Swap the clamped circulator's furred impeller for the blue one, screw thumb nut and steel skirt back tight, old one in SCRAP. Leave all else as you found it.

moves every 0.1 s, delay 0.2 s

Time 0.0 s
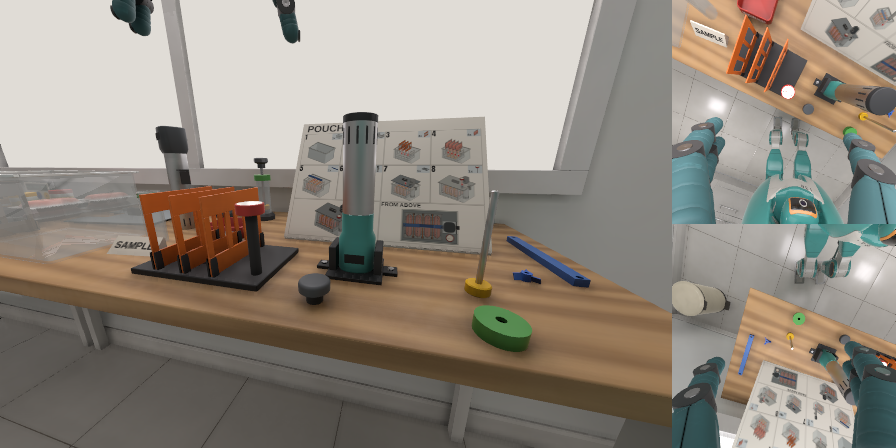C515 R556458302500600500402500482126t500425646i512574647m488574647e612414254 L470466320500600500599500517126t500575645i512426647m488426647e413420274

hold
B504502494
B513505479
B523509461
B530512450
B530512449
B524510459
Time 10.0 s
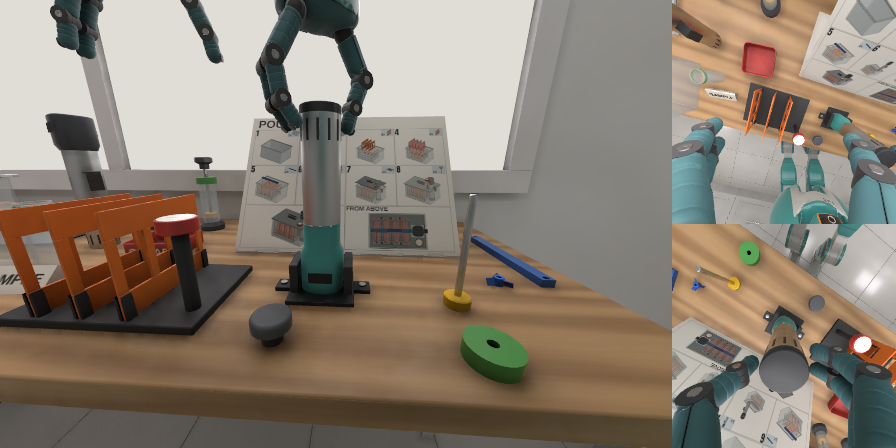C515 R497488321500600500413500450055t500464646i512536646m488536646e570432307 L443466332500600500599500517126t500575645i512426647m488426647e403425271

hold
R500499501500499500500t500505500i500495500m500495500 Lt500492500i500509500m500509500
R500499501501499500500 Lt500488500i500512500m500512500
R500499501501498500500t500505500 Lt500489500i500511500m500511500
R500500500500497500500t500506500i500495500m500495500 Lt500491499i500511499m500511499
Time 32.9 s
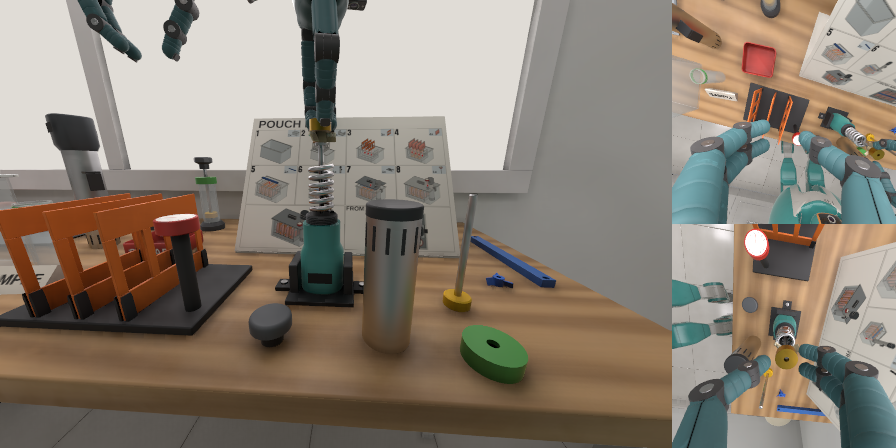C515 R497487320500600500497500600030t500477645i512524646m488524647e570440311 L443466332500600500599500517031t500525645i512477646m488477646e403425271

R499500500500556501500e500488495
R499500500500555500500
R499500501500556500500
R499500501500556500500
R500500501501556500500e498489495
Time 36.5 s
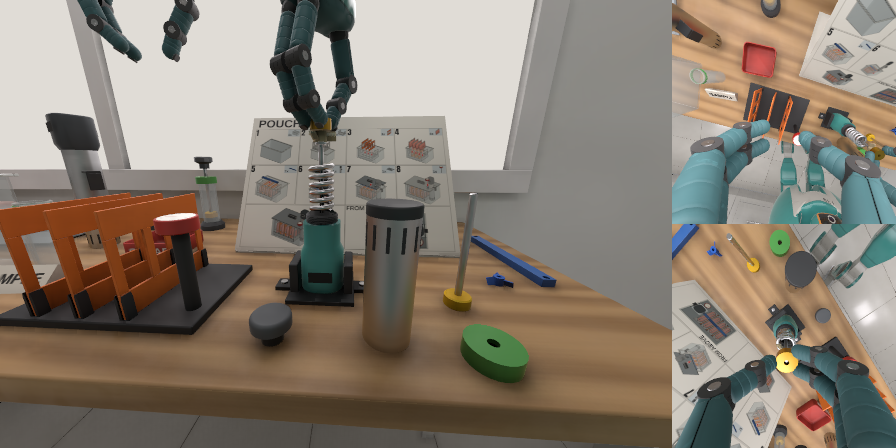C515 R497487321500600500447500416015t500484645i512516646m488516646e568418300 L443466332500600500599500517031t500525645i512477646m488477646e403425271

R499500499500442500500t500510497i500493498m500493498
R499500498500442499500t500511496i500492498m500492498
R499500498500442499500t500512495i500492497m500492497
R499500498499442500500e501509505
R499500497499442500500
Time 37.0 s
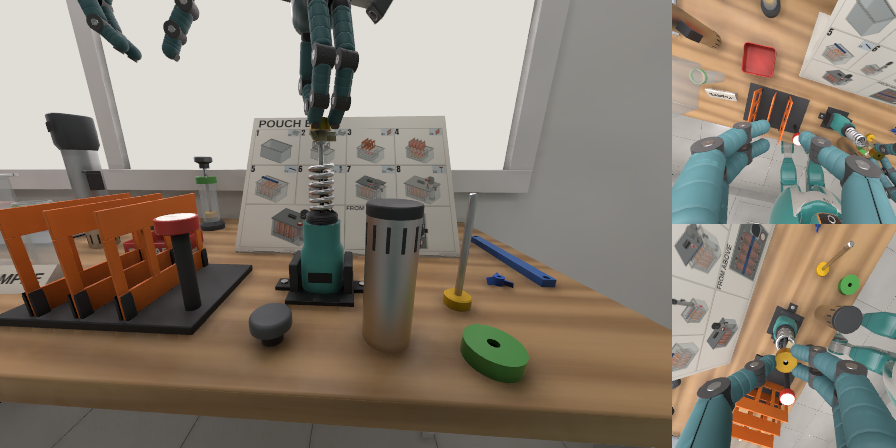C515 R496487321500600500549500413014t500484645i512515646m488515646e569425304 L443466332500600500599500517031t500525645i512477646m488477646e403425271

R500500497500442500500
R500500497500441500500
R501500497500441500500
R501500497500441499500e499508504
R502500497500442499500
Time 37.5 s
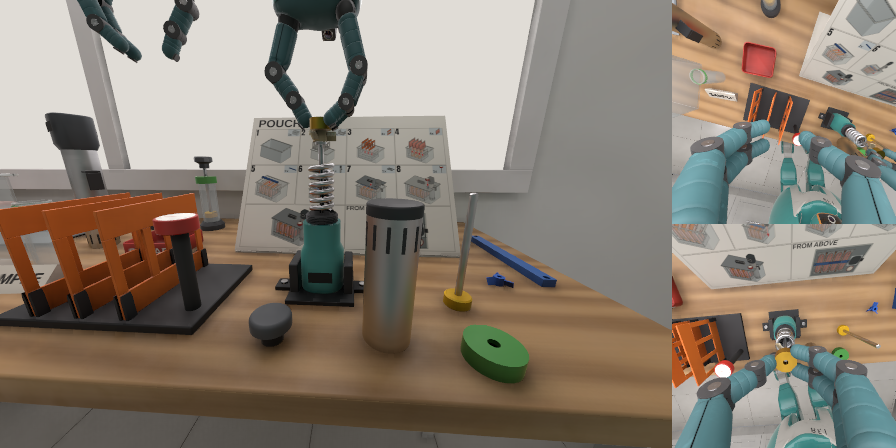C515 R496487321500600500600500501014t500484645i512515646m488515646e569431307 L443466332500600500599500517031t500525645i512477646m488477646e403425271

R502500497499442499500
R502500498499442500500
R503500498499442500500e501508503
R503500499500442500500
R503500499500442499500
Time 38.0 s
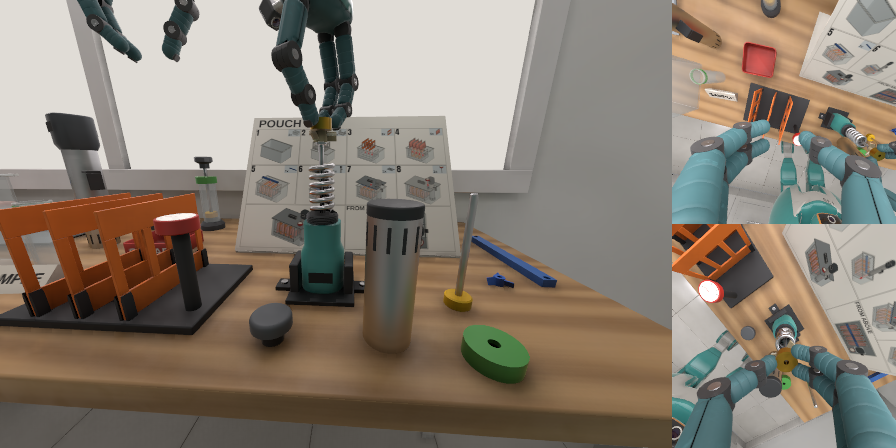C515 R496487320500600500546500589014t500484645i512516646m488515646e570437310 L443466332500600500599500517031t500525645i512477646m488477646e403425271

R503500500500442499500
R502500500500442499500e499508503
R502500501500441500500
R502500501500445500500
R501500500500466499500
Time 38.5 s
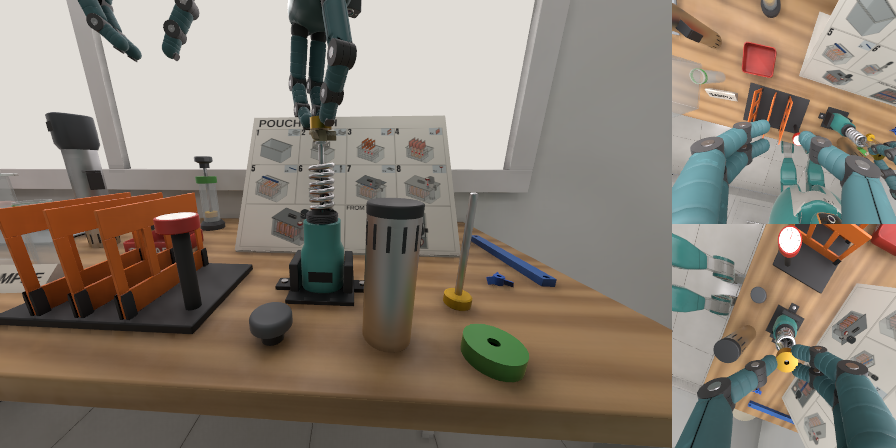C515 R497487320500600500445500583014t500485644i512516646m488516646e570442312 L443466332500600500599500517031t500525645i512477646m488477646e403425271

R501499500500487499500
hold
hold
R501500500500501500500t500508497i500493498m500493498
R501500500500502500500t500503499i500498499m500497499
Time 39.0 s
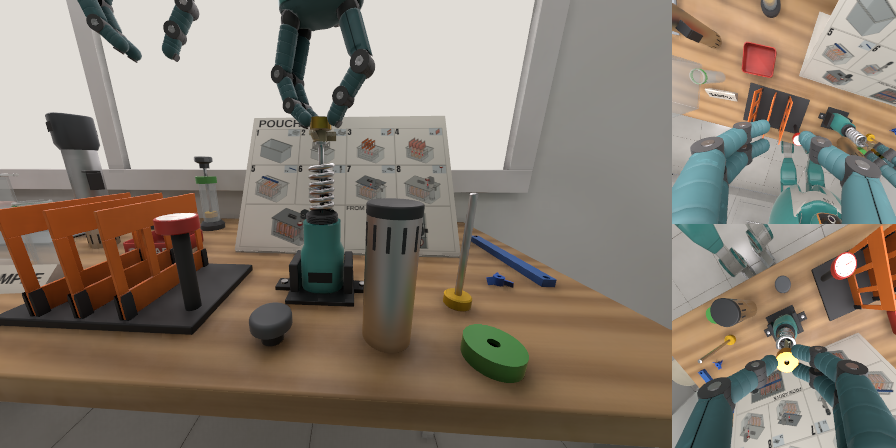C515 R497487320500600501410500544014t500485644i512516646m488516646e569445312 L443466332500600500599500517031t500525645i512477646m488477646e403425271

R501500500500505500500t500499500i500501500m500501500
R500500500500508500500t500498500i500502500m500502500
R500500500500514500500t500496500i500503500m500503500
R500500500500522500500t500496500i500504500m500504500e501494498
R500500500500537500500t500495500i500505500m500505500
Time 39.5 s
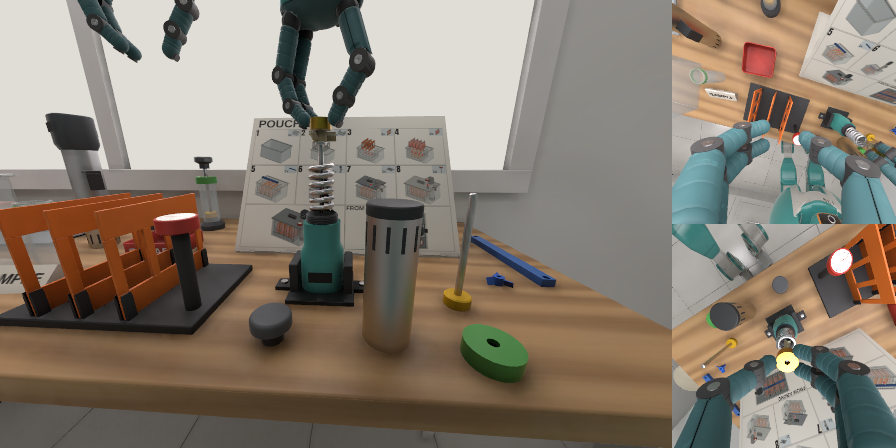C515 R497487320500600501414500552018t500483645i512518646m488518647e569445312 L443466332500600500599500517031t500525645i512477646m488477646e403425271

R500500499500551500500t500496501i500505500m500503500
R499500499500557500500t500497501i500502500e501489496
R499500499500558500500
R499500499500558501500t500498500
R499500500500558500500t500499500
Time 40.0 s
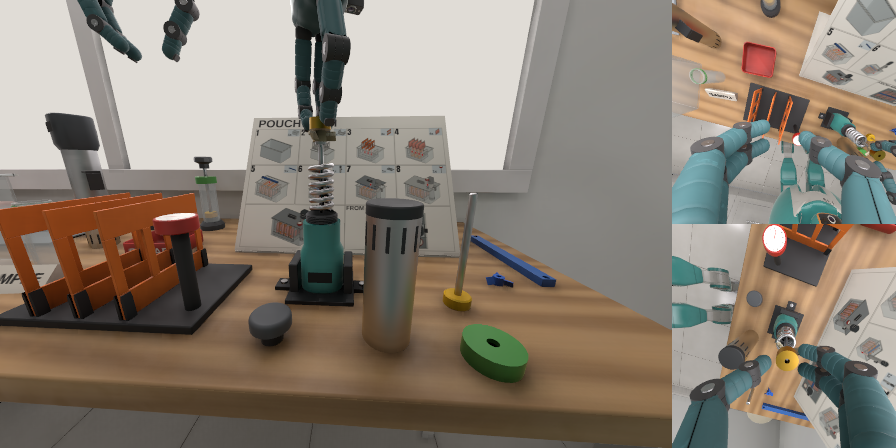C515 R497487320501600500479500598029t500477646i512524646m488523647e569441311 L443466332500600500599500517031t500525645i512477646m488477646e403425271

R499500500500558500500e499489496
R498500500501558500500
R499499501501558500500
R499500501500558500500e499489495
R499500501500558501500
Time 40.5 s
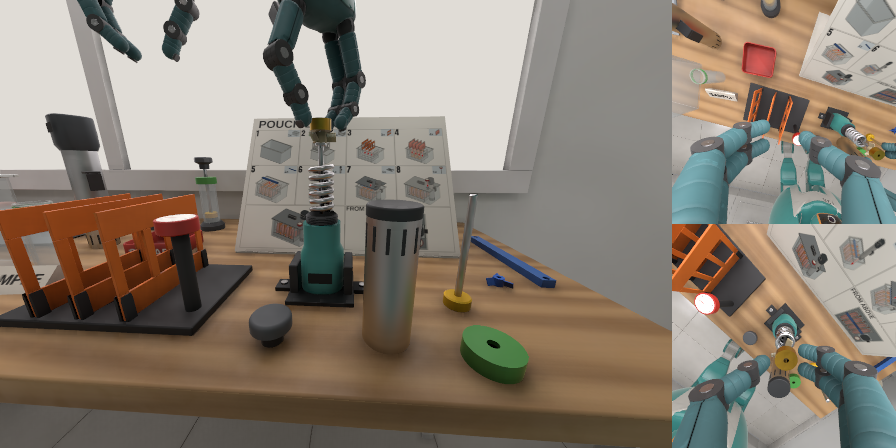C515 R496487320500600500576500565030t500476646i512523646m488523647e569436309 L443466332500600500599500517031t500525645i512477646m488477646e403425271

R499500501501558500500
R500500501500558500500e499488494
R500500501500558500500
R500499501500559500500
R500500501500558500500
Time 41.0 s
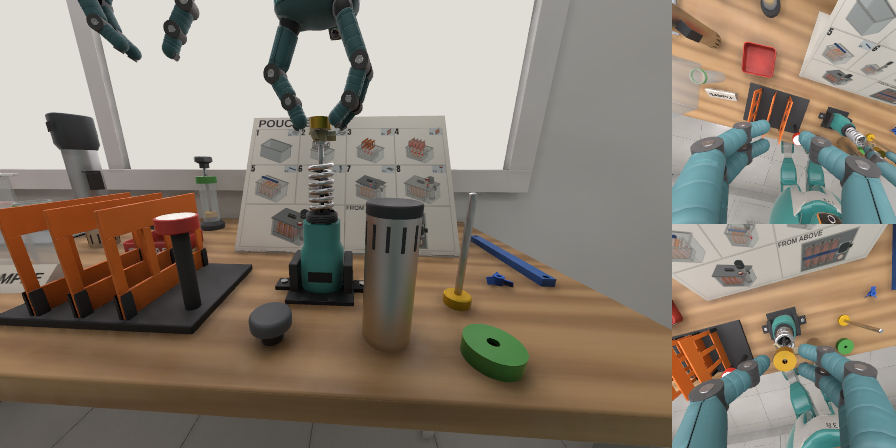C515 R496487321500600499593500464030t500476646i512523646m488523647e569430306 L443466332500600500599500517031t500525645i512477646m488477646e403425271

R501501501501558500500e499487493
R501500501501558500500
R501499501500558500500
R501501501500558501500e499488492
R501500500501558500500
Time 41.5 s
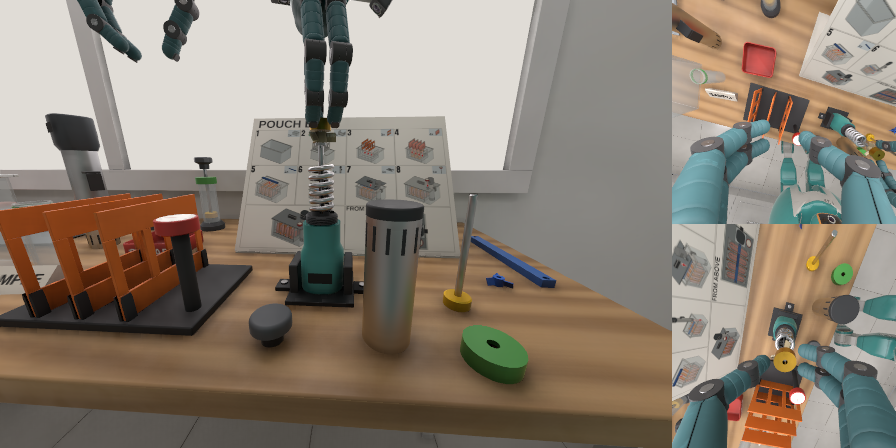C515 R496487321500600500513500401030t500476646i512523646m488523647e568424303 L443466332500600500599500517031t500525645i512477646m488477646e403425271

R502500500500558500500
R501500500500558501500e496485490
R501500500500555500500
R501499499500534500500
R501500500500513500500
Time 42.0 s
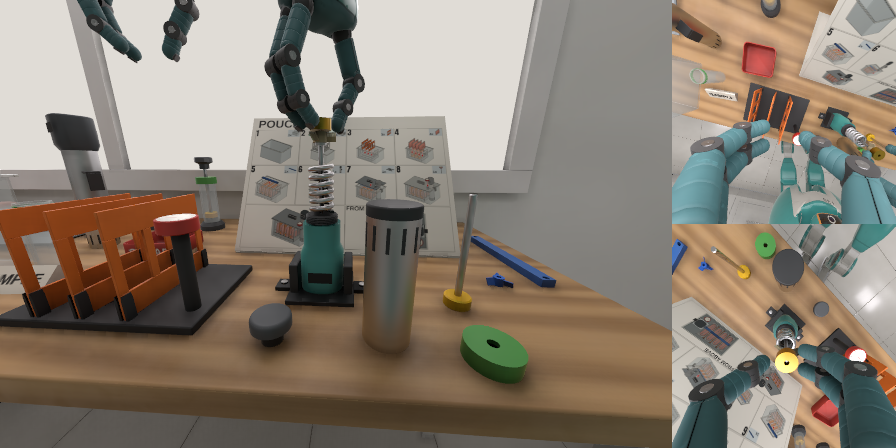C515 R497488321500600500419500441030t500476646i512523646m488523647e567417298 L443466332500600500599500517031t500525645i512477646m488477646e403425271

hold
R500500500
Rt500504500i500496500m500496500
R500500500500499500500t500505500m500495500
R500500500t500505500i500496500m500495500
R500500500500498500500t500505500i500496500m500495500
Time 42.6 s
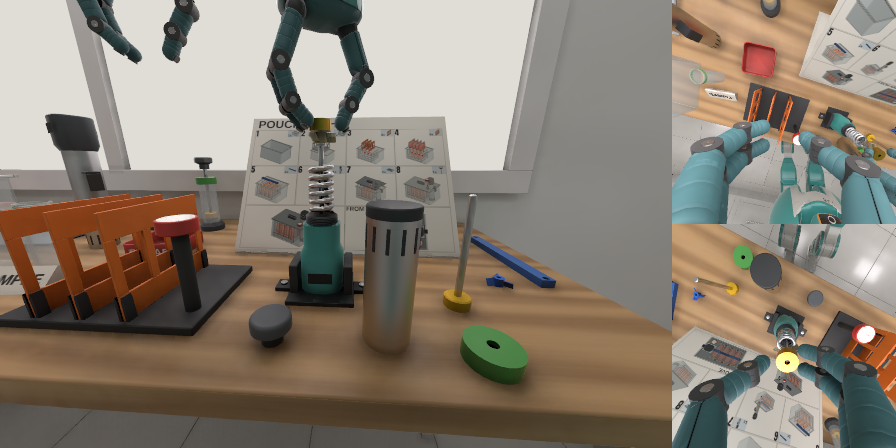C515 R497488321500600500409500459029t500477646i512523646m488522647e566415297 L443466332500600500599500517031t500525645i512477646m488477646e403425271

R500500500500497500500t500505500i500496500m500495500
R500500500500495500500t500505500i500496500m500500499
R500500500500493500500t500501500i500495500m500501500
R500500500500487500500t500503499i500498500m500496499
R500500500500478500500t500507497i500495498m500491498
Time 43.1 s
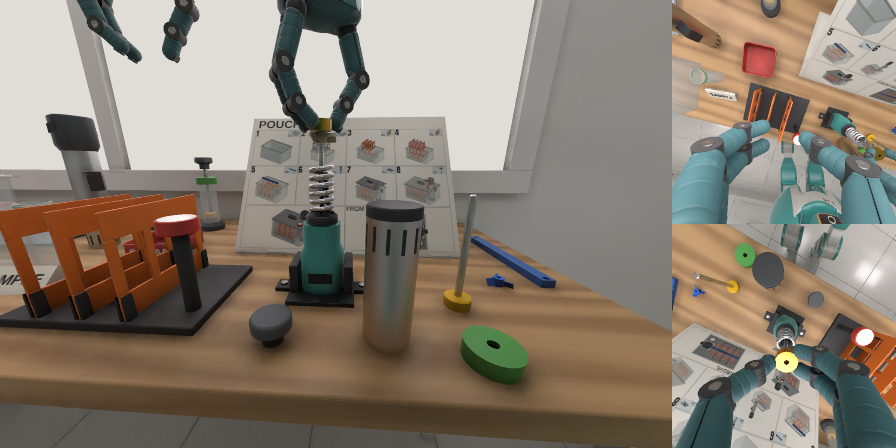C515 R497488321500600500411500455017t500483646i512518647m488517647e566415297 L443466332500600500599500517031t500525645i512477646m488477646e403425271

R499501500500463500500t500510496i500494497m500490497
R499501500500449500500
R499500500500443499500t500510496
R499500500500442499500t500511496i500494498e501511507
R499500499499442500500t500512495i500493498m500491497
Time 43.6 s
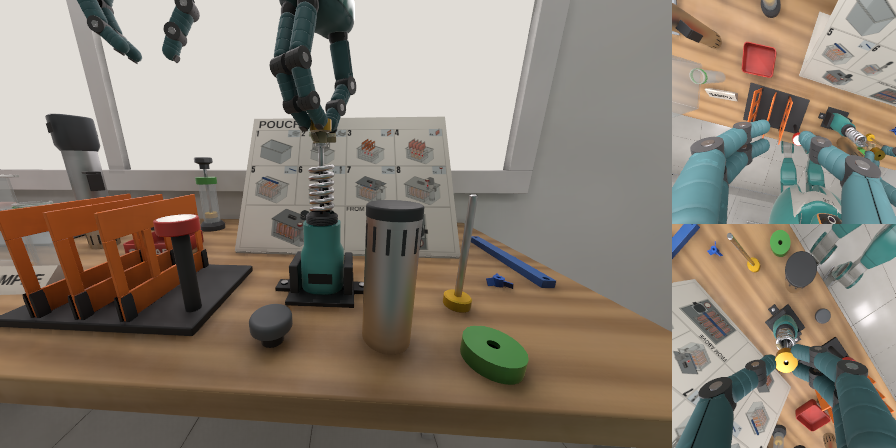C515 R497488321499600500447500415015t500484646i512516646m488516647e568419300 L443466332500600500599500517031t500525645i512477646m488477646e403425271

R499500498499442500500t500513495i500492498m500490497
R499500498500442500500t500514494i500492497m500489496
R499500498500442500500e500510506
R499500497500441499500
R500500497500441499500
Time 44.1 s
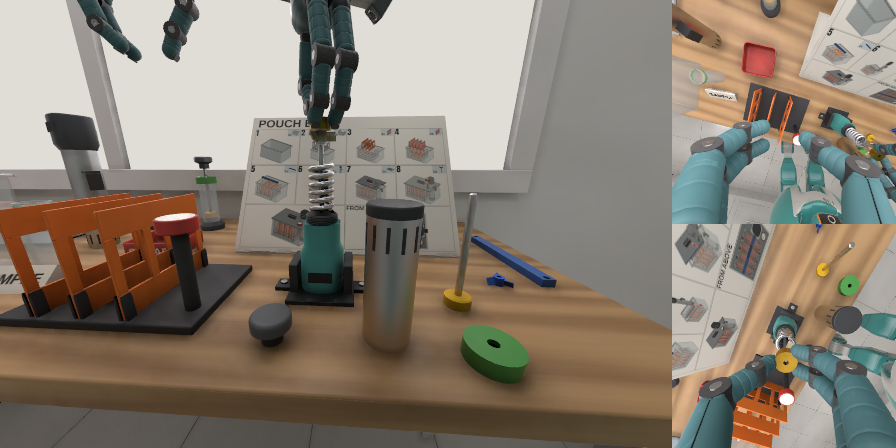C515 R496487321500600500549500413014t500484646i512515646m488515646e569426304 L443466332500600500599500517031t500525645i512477646m488477646e403425271

R500500497500442500500
R501500497499442500500e500508504
R501500497499442500500
R501500497500442499500
R502500497500441500500
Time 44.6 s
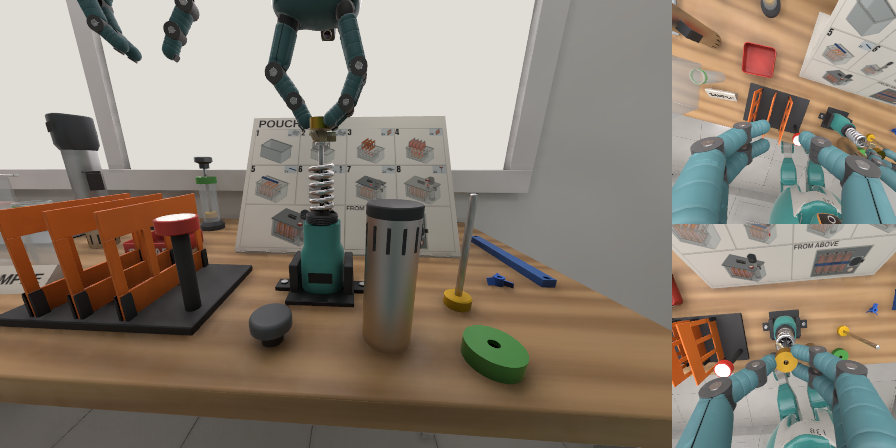C515 R496487321500600500600500502014t500484645i512515646m488515646e569431307 L443466332500600500599500517031t500525645i512477646m488477646e403425271

R502500497500441500500
R502500498500442499500e501508503
R502500498500442499500
R503500499499442499500
R503500500499442500500
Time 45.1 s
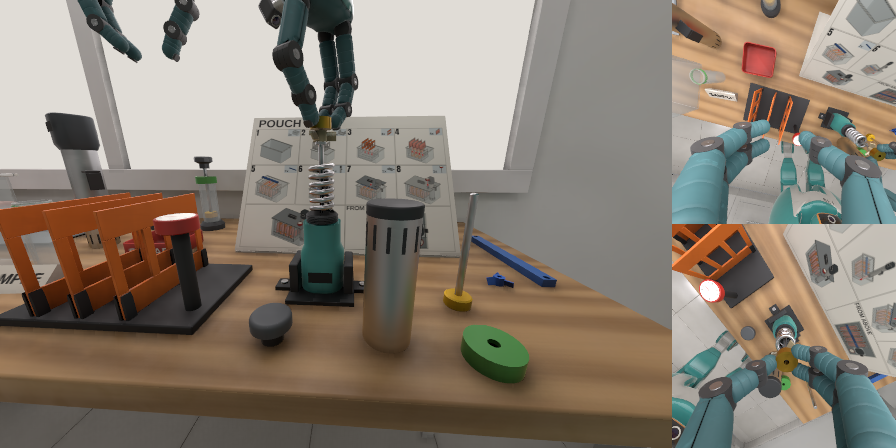C515 R496487320500600501546500589014t500485645i512516646m488515646e570437310 L443466332500600500599500517031t500525645i512477646m488477646e403425271

R502500500500441500500e500508503
R502500500500442500500
R502500501500442499500
R501500501500446499500
R501500500500466500500
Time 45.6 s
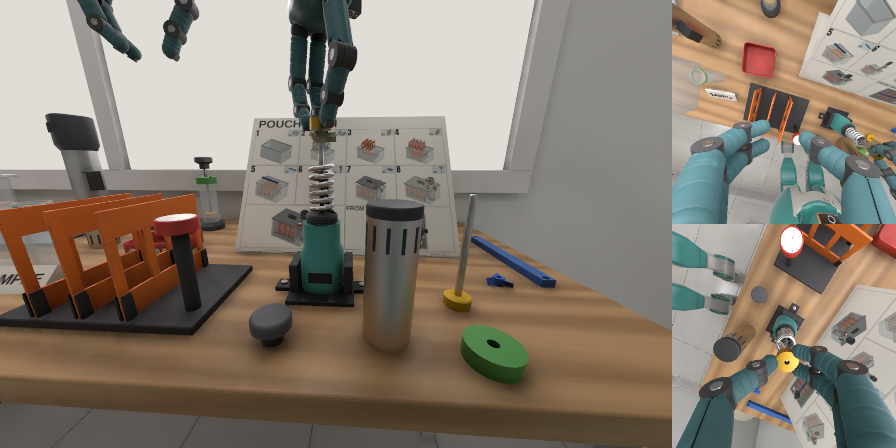C515 R497487320500600500443500582014t500485645i512516646m488516646e570443312 L443466332500600500599500517031t500525645i512477646m488477646e403425271

R500500500500487500500t500511496m500491497
Rt500509497i500493498m500492498
Rt500510496
Rt500507498i500495499m500494499
Rt500502499i500498499m500498499
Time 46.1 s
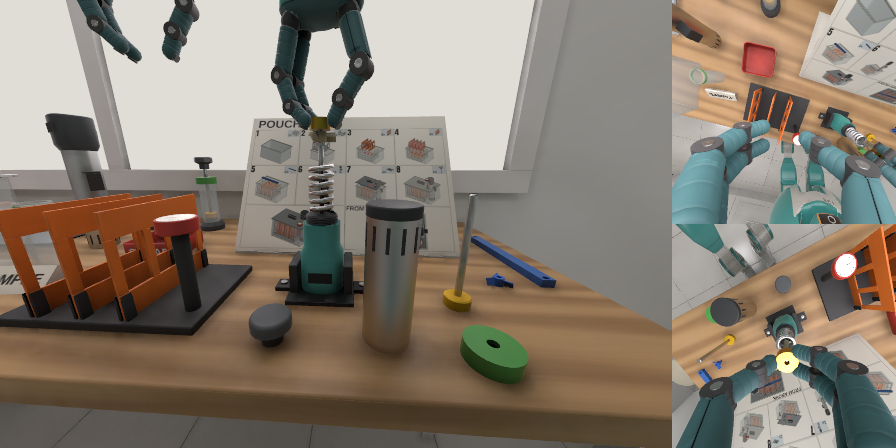C515 R497487321500600501410500543014t500485645i512516646m488516647e569446313 L443466332500600500599500517031t500525645i512477646m488477646e403425271

R500500500500501500500t500499500i500501500m500501500e500497499
R500500500499504500500t500498500i500502500m500502500e501497499
R500500500500507500500t500497500i500503500m500503500e501497499
R500500499500514500500t500496500i500504500m500504500
R500500499500523500500t500494500i500506500m500506500
R500500499500537500500m500504500
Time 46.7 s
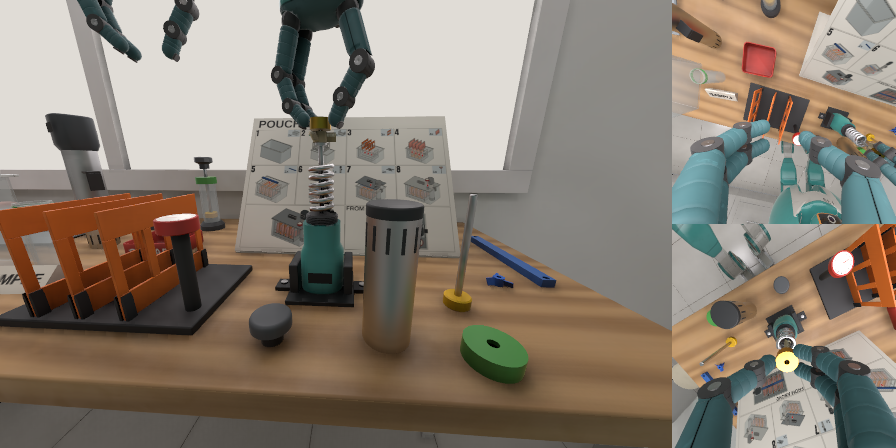C515 R497487320500600500412500548019t500483646i512519646m488518647e569445312 L443466332500600500599500517031t500525645i512477646m488477646e403425271

R500500499500550500500t500496500i500502500
R499500499500556500500e502489496
R499500499500558500500
R499500500501559500500
R499500500501559500500e501490496
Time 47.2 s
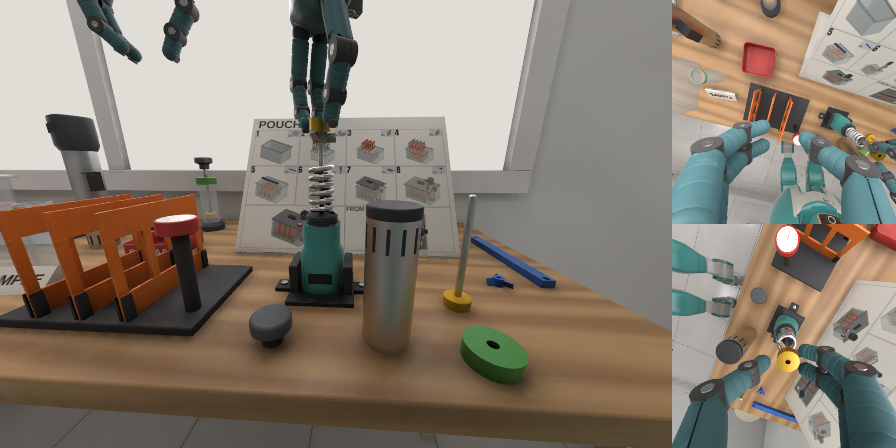C515 R497488320500600500467500594030t500476646i512524646m488523647e570442311 L443466332500600500599500517031t500525645i512477646m488477646e403425271

R499500500500558500500
R499500500500558501500
R499500501500558501500e500488495
R499500501500558500500
R499499501500559500500
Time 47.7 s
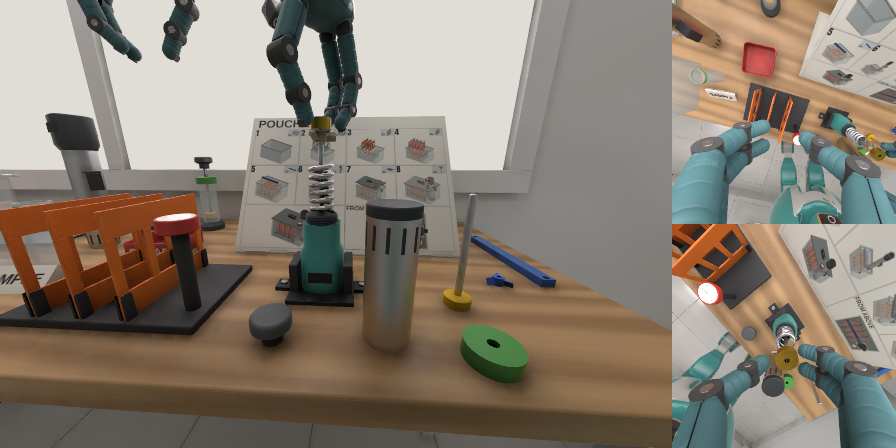C515 R496487320500600500568500574030t500476646i512523646m488523647e570436309 L443466332500600500599500517031t500525645i512477646m488477646e403425271

R499500501500558500500
R499500501500558500500e499488494
R500500501501558500500
R500500502501558500500
R501500501500558500500e499487493
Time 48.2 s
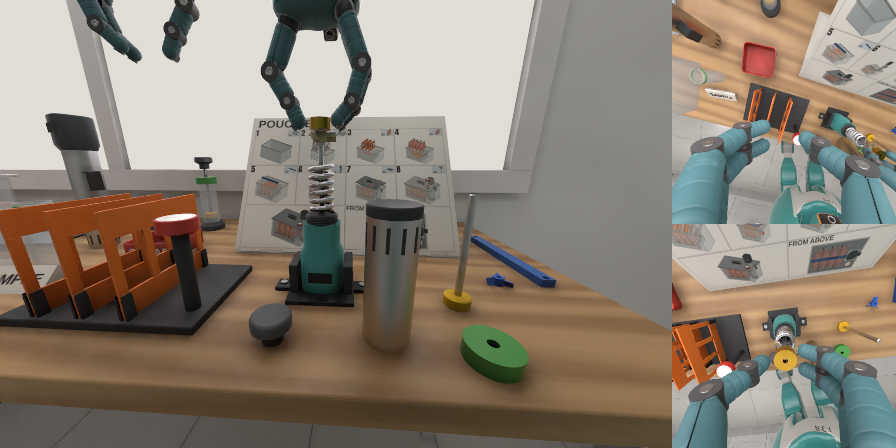C515 R496487320500600499597500475030t500476646i512523646m488523647e569430307 L443466332500600500599500517031t500525645i512477646m488477646e403425271

R501500501500558500500
R501500501500558500500
R501500501500559500500
R501500501500559500500e498486491
R501500500501558500500
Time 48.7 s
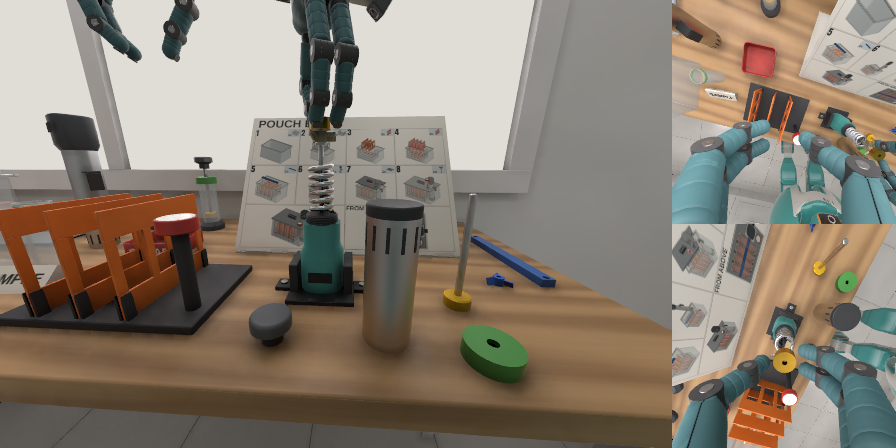C515 R496487321500600500525500403030t500476646i512523646m488523647e568424303 L443466332500600500599500517031t500525645i512477646m488477646e403425271

R501500500501558500500
R501500499500558501500
R501500500500554501500
R501500500500534500500
R500499500500513500500
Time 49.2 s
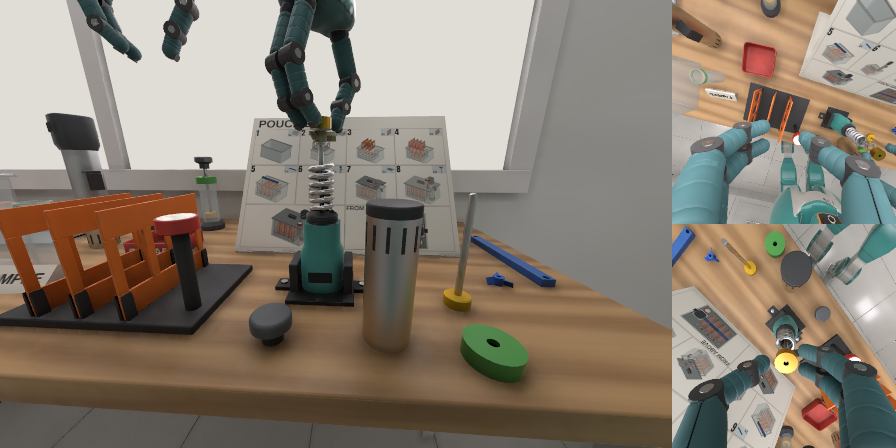C515 R497487321500600500426500433030t500476646i512523646m488523647e567417299 L443466332500600500599500517031t500525645i512477646m488477646e403425271

R500500500
hold
Rt500505500i500496500m500495500
Ri500495500m500494500
R501500500500499499500t500505500m500494500
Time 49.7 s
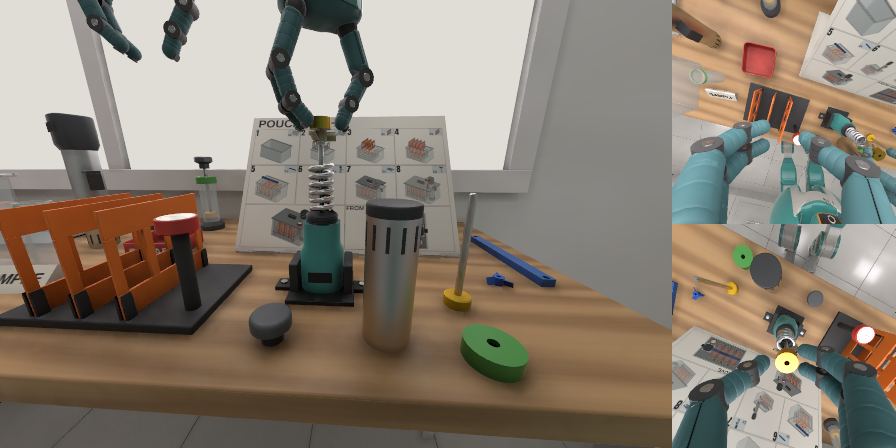C515 R497487321500600500409500458030t500476646i512523646m488523647e566415297 L443466332500600500599500517031t500525645i512477646m488477646e403425271

R501500500500498499500t500505500i500495500m500494499
R500500500500497500500t500505500i500495500m500498499
R500500500500496500500t500505500i500495500m500499499
R501500500500493500500t500501500i500499500m500498500e500499499
R500500500500486500500t500505497i500496498m500493498
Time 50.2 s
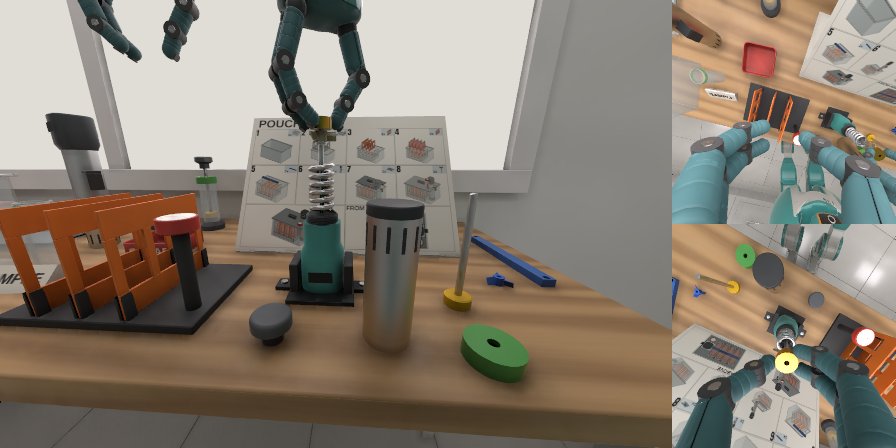C515 R497487321500600500411500455018t500483646i512517647m488519647e566415298 L443466332500600500599500517031t500525645i512477646m488477646e403425271

R500500500500478500500t500510496i500492497m500489497
R500500500500463500500t500513494i500490496m500487495
R499500500500449500500
R499500500499443500500i500491497m500488496
R499499499500442499500e501510507
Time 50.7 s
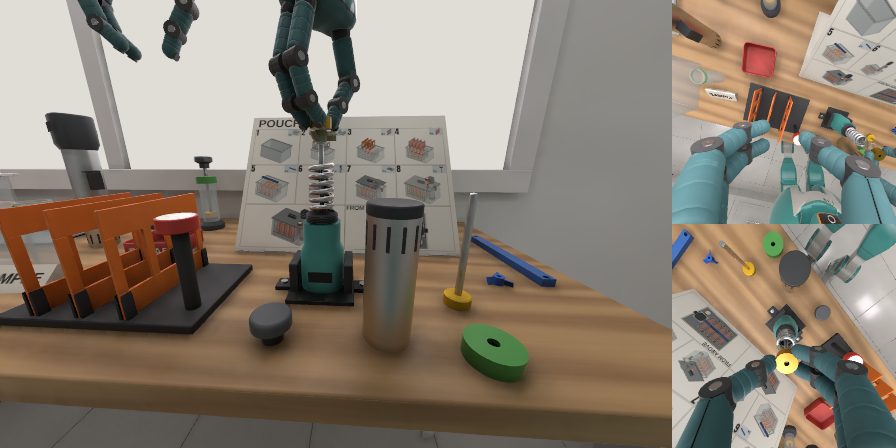C515 R497487321500600500439500420015t500485645i512516646m488517647e567417299 L443466332500600500599500517031t500525645i512477646m488477646e403425271

R499500499500442499500t500513495
R499500498500442500500
R499500498499442500500
R499500497500442500500e501510506
R500500497500442500500
